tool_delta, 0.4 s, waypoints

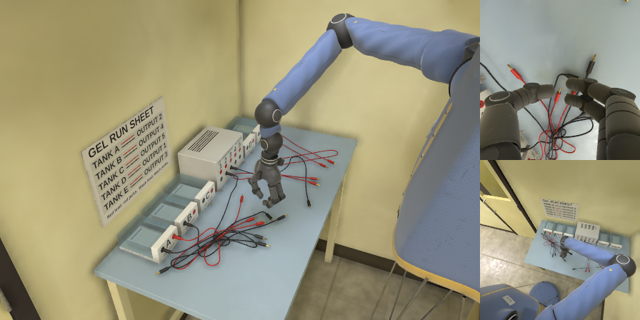R 71 943 1143, -8 100 4, 67 8 -74, 17, tips 0 -20 159, 15 19 160, -15 19 160. Base. Camera 1016, -1 55 83, 100 2 0

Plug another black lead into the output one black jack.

R502502510497496430501t500500500i500500500m500500500 B500500500
